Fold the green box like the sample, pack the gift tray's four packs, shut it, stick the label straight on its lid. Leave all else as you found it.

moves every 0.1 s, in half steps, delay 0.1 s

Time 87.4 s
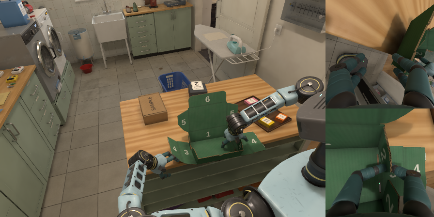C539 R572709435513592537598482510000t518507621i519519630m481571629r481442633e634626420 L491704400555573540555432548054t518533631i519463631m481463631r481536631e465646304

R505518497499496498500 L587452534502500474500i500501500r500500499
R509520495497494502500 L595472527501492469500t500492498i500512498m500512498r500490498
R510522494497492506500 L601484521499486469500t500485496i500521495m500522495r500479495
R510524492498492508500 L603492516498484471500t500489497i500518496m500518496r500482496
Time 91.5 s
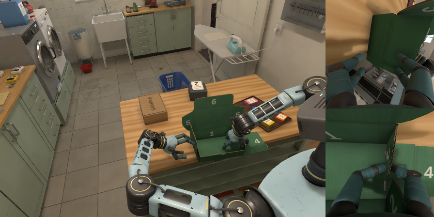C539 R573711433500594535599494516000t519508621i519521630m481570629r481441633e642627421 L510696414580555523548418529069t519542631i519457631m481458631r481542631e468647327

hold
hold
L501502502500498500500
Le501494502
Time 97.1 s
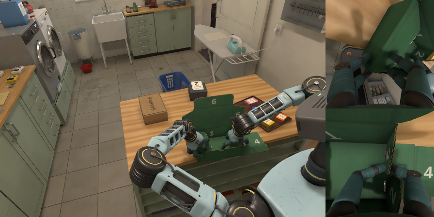C539 R573711433501593536599494515000t519508621i519521630m481571629r481438630e642627421 L528700414540589520566456561042t519530631i519472631m481476630r481524630e475626337

R506514494 Li500501500m500497501r500504501
Rr500504502 L502502499497500499500t500500501i500501500m500498500
Rr500507504 Li500501500m500498500r500503500
hold
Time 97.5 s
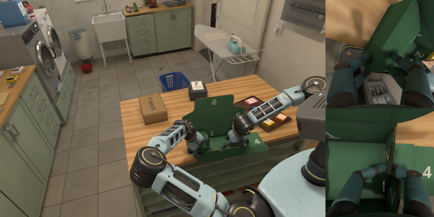C539 R574712433501593536599493515000t519508621i519521630m481571629r481436630e642627421 L528700414541589520566457561043t519531631i519471631m481473631r481528631e475626338

R503514496r500508504 Li500501500
Rr500512504 L503504498498500501500m500499500
Rr500514503 L503508498493504513500
L503510498489508525500
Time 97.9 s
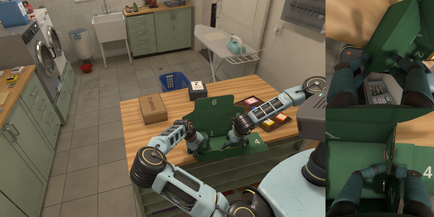C539 R574712433500594535599494515000t519508621i519521630m481571629r481437631e642627421 L528700414540589519566457561043t519531632i519471631m481472631r481530631e475626338

L507514501482510538500
L510516501478508547500t500499499i500499500
L514520504476504555500t500501499i500496500m500496500r500502500e578468578
L514522504474500556500e584478581
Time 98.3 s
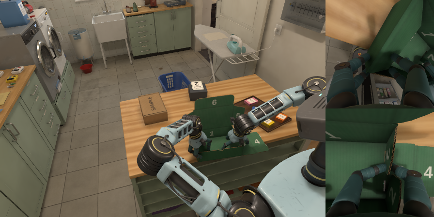C539 R573712433500594535599494515000t519508621i519521630m481571629r481438631e642627421 L528702414522597509576477561044t519531631i519471631m481472631r481530631e481622344

L509518504480498543500e565490562
hold
hold
L499502498498500505500t500500501
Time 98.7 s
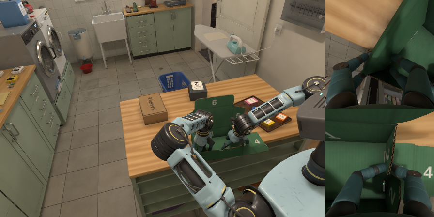C539 R574712433501594535599494515000t519508621i519521630m481571629r481437630e642627421 L529705415501600500578499563048t519532630i519468631m481468631r481531631e492619354

hold
hold
R500500500500500500500 L500500500500500500500
hold
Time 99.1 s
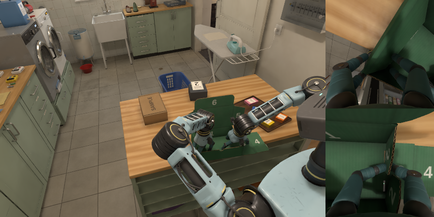C539 R574712433500594535599494515000t519508621i519521630m481571629r481438631e642627421 L529705415500600500578500563048t519533631i519468631m481468631r481531631e493619355

Rr500503501 Lt500499500
hold
Rr500498499
Rr500497498
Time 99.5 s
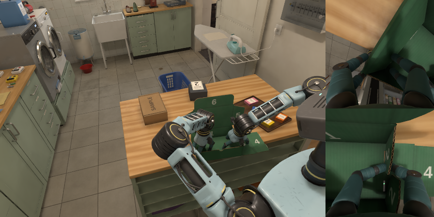C539 R574711433500594535599494515000t519508621i519521630m481571629r481440631e642627421 L529705415500600500578500563048t519532631i519468631m481468631r481531631e493618355

R501502497r500497498 L501502497498500501500
R503508496500498496500r500498499 L502510499489500513500
R503514494501498493500 L504518500480500525500
R504516495499498494500 L504518500481500524500
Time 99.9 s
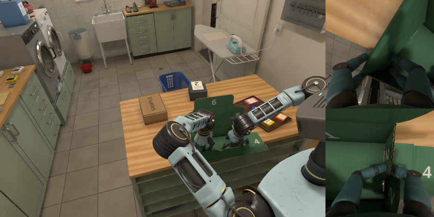C539 R574712433502593536599492515000t519508621i519521630m481571629r481437630e641627421 L529705415495600495578507562048t519532631i519468631m481468631r481531631e496619358

Rr500504503
hold
R499514494
Rr500507504 Li500502500
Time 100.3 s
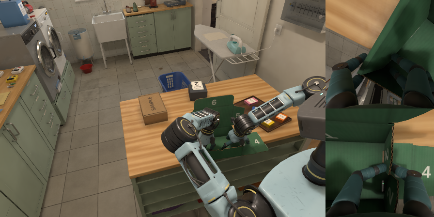C539 R574712433501594535599493515000t519508621i519521630m481571629r481436630e642627421 L530707415488599491577515562049t519532631i519467631m481468631r481531631e500620361

Rr500510504
Rr500512504 Lm500495500
Lm500485500
Lm500485500
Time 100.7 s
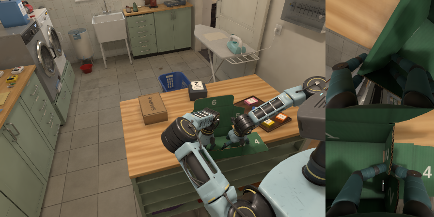C539 R574712433500594535599494515000t519508621i519521630m481571629r481437631e642627421 L530707415488599491577515562049t519532631i519467631m481466631r481531631e500620361

Lm500487500
L499500498m500490500
Lm500492500
Lm500493500
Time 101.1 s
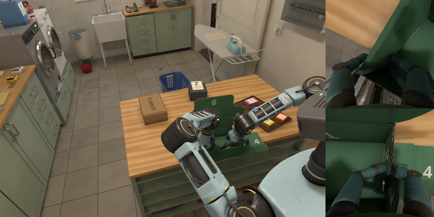C539 R574712433500594535599494515000t519508621i519521630m481571629r481438631e642627421 L530707415488599491577515562049t519532631i519467631m481449631r481531631e500620361

Lm500495500
hold
hold
L497502499502524499500
L497504502506546499500
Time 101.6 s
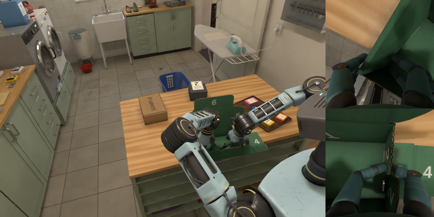C539 R574712433500594535599494515000t519508621i519521630m481571629r481438632e642627421 L530707415488599491577515561049t519532631i519467631m481445631r481531631e500620361

L495506507508562498500
L492506514510566497500
L490506519510562497500
L489506522508554498500
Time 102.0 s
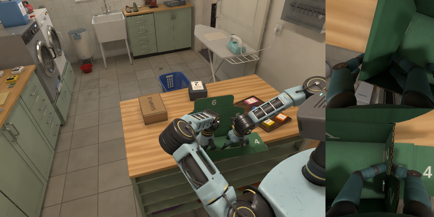C539 R574712433500594535599494515000t519508621i519521630m481571629r481438632e642627421 L529708416487599499593512534048t519532631i519467631m481445631r481531631e497620359

L491506521506538499500
L494504517504524500500
L495502512
hold
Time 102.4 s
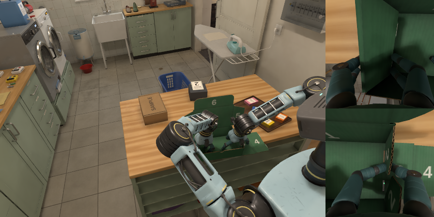C539 R574712433500594535599494515000t519508621i519521630m481571629r481438632e642627421 L528708420488599505598511514049t519532631i519467631m481445631r481532631e495622359

Lr500499500
hold
hold
L497506499505502497500t500495500i500500499m500504500r500500501
L497508499508502493500
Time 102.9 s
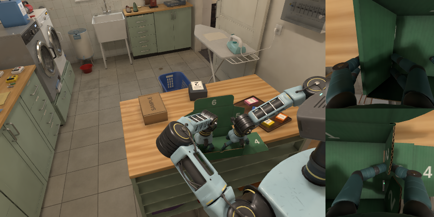C539 R574712433500594535599494515000t519508621i519521630m481571629r481438632e642627421 L528709420489599506599510513048t519531631i519467631m481445631r481533631e495622359

L496512497509502491500t500499500m500504500
L498512497505500488500t500501500i500500501m500504500e485504490
L498512497504500486500i500500501m500504500
L499510498502500487500t500501500m500504500
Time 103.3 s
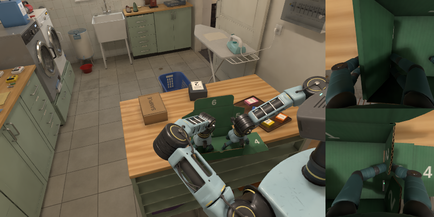C539 R574712433500594535599494515000t519508621i519521630m481571629r481438632e642627421 L528710420495599510599504512047t519530631i519467631m481450631r481533632e492623357

L497508499m500504500r500500499
L497508499m500505500
L497506499
L495504498m500505500
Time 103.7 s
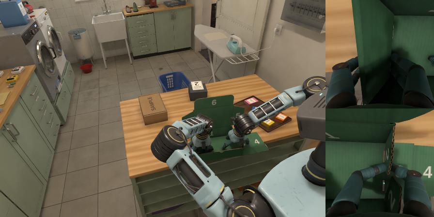C539 R574712433500594535599494515000t519508621i519521630m481571629r481438632e642627421 L527712420499599510599500512048t519531631i519467631m481455631r481533631e491624357

Lm500505500
L492500498m500505500
L492500498m500505500
L492500498m500505500
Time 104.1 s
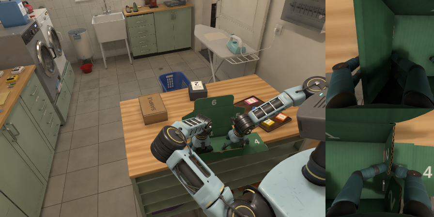C539 R574712433500594535599494515000t519508621i519521630m481571629r481438632e642627421 L527712420499599510599500512049t519532631i519467631m481460631r481534631e491624356

L492500498m500505500
L490500499t500499500m500505500
L489498497m500505500r500499500
Lm500505500
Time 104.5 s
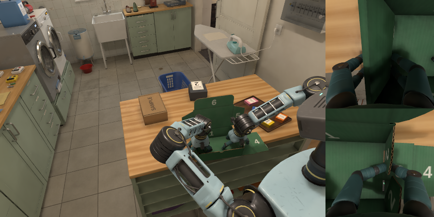C539 R574712433500594535599494515000t519508621i519521630m481571629r481438632e642627421 L526712420498599510599500512050t519532632i519467631m481465631r481534631e490624356

L492500498m500505500
L492500498m500505500
L492500498m500505500r500499500
L492500498m500505500
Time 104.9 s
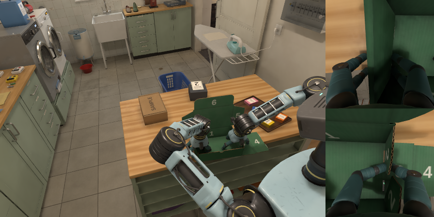C539 R574712433500594535599494515000t519508621i519521630m481571629r481438632e642627421 L524712420498599510599500512050t519532632i519467631m481471631r481534631e489624355

L492500498m500505500
L492500498m500506500
L491500496m500506500
L491500496m500506500
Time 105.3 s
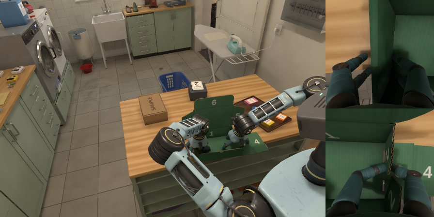C539 R574712433500594535599494515000t519508621i519521630m481571629r481438632e642627421 L524712420498599510599500512050t519533632i519467631m481476631r481535631e489624355

L492500498m500506500
Lt500499500m500506500
Lm500506500
Lm500506500
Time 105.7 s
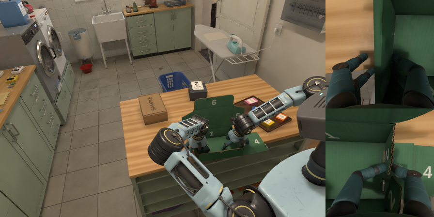C539 R574712433500594535599494515000t519508621i519521630m481571629r481438632e642627421 L523712420498599510599500512050t519533632i519467631m481483631r481535631e488624354

Lm500506500r500499500
Lt500499499m500506500
Lm500506500
Lt500494499i500509499m500508497r500491499
Lt500483496i500525493m500521488r500475494
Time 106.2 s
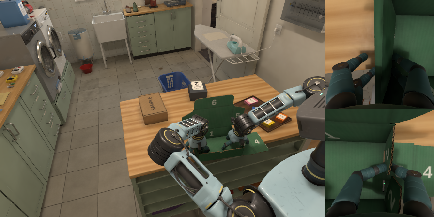C539 R574712433500594535599494515000t519508621i519521630m481571629r481438632e642627421 L523712420498599510599500512051t519533631i519467631m481489632r481535631e488624354

Lt500474492i500537485m500533477r500461486
L501500497t500476491i500534484m500535474r500464485
Lt500481493i500525487m500538471r500471486
Li500517492m500540470
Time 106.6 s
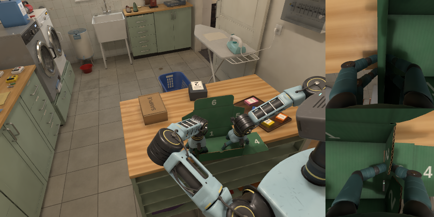C539 R573712433500594535599494515000t519508621i519521630m481571629r481439632e642627421 L522712420498599510599501512009t519518627i519492624m481493629r481518628e488624354

Lm500539472
Li500517491m500536475
Li500517490m500536473
hold
hold
hold
hold
hold
Lt500484494i500518489m500537472
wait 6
Lt500484494i500519488r500472487
hold
hold
hold
hold
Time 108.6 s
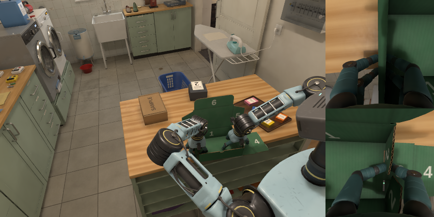C539 R573712433500594535599494515000t519508621i519521630m481571629r481439632e642627421 L522712419498599510599501512008t519517629i519493625m481494631r481518629e488624354

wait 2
Li500520487m500537471
hold
L504498500501500497500
L504496500501500493500
L502496499502500487500
L502496499503498485500t500485495i500520486m500538470
L500496500504498482500
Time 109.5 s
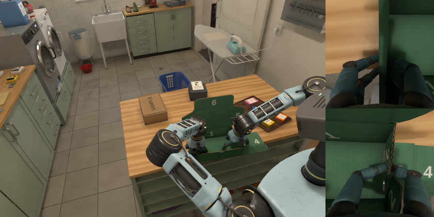C539 R573712433500594534599494516000t519508621i519521630m481571629r481439632e642627421 L522712419501599510599498511008t519517629i519494625m481494631r481518629e487625353

L500494500503498480500
L500494500504500482500
L502494499504500486500i500518488r500471485
L503494501502498492500
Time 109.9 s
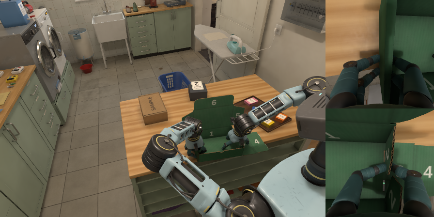C539 R573712433500594534599494516000t519508621i519521630m481571629r481439632e643627421 L521712419511599511599488511007t519519630i519495624m481495630r481519630e483627350

hold
hold
L503492501501498497500
L503492501501498490500
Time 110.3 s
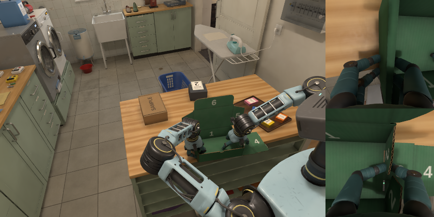C539 R573712433500594534599494516000t519508621i519521630m481571629r481439632e643627421 L521712419513598512598485511007t519519630i519496624m481496630r481519630e482628350

L502492499502498483500
L500490500503498477500
L498490501504498475500t500482493i500515489m500536471r500470484
L498490501504498475500
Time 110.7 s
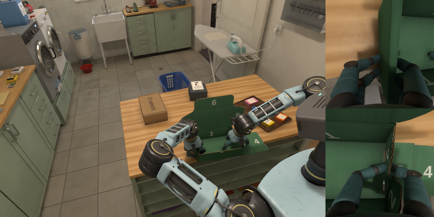C539 R573712433500594534599495516000t519508621i519521630m481571629r481439632e643627421 L521712419521597512597478511006t519519630i519497624m481496630r481519630e479631347

L498490501504498475500
L498490501504498479500i500513491m500535472
hold
Li500511493m500534473r500469483
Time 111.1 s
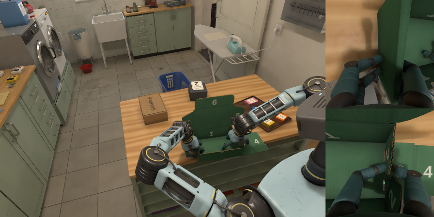C539 R574711433499594534599495516000t519508621i519521630m481571629r481439632e643627421 L521712419532594513594467510004t518519630i519499622m481497629r481519630e476635344

hold
hold
L504490503499496507500
L505492502498496517500
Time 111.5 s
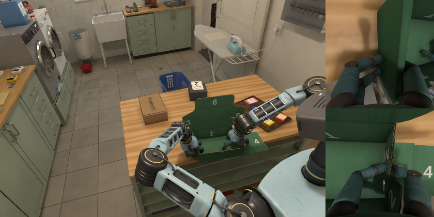C539 R574711433499594534599495516000t519508621i519521630m481571629r481439632e643627421 L521712419532594513594467510004t518519630i519499622m481497629r481519630e477634344

L505494502498496526500t500481492i500510494
L508494502499496531500e533460530
L510496501497496531500
L510496501496496534500
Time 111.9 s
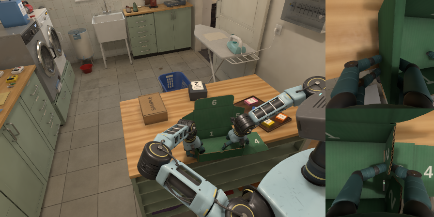C539 R573712433500594534599495516000t519508621i519521630m481571629r481439632e643627421 L521712419517598512598482511005t518518630i519497623m481497629r481518630e481629348

L510496501496496534500t500483493i500513491
L510498501495496532500
L510500501496496530500
L509500500497498527500t500485494i500516490r500472484e530500529
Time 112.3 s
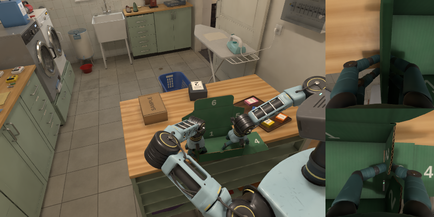C539 R573712433500594534599494516000t519508621i519521630m481571629r481439632e642627421 L521712419499599510599500512006t518517629i519495624m481496630r481517629e488624354

L507502501497498520500
Lt500486495i500518488m500536471r500473485
hold
hold
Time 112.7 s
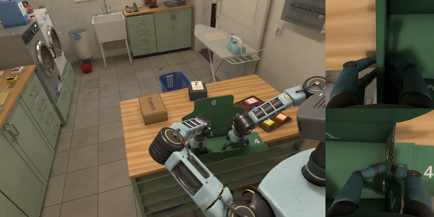C539 R573712433500594534599494516000t519508621i519521630m481571629r481439632e642627421 L522712419490599509599508513006t518516629i519494625m481495631r481516629e490625356

hold
Lt500489497i500516490m500534474r500477489
L504504500t500495499i500510494m500529480r500484493
L504506500t500497500i500506497m500525485r500489496
L504508500t500499500i500503498m500522487r500492497
Lt500499500i500501499m500520489r500495498
Lt500501500i500499500m500518490r500496499
Li500497501m500517491r500498499
Li500496502m500516492r500498500
Li500496502m500515492r500499500
Lt500501500i500495503m500514493
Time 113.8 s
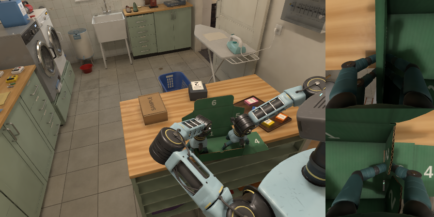C539 R573712433500594534599494516000t519508621i519521630m481571629r481439632e642627421 L522712419490599509599509513013t518519630i519490626m481495631r481519629e490625356

Li500496502r500499500
hold
Lt500499500i500498501m500510496r500497500
hold
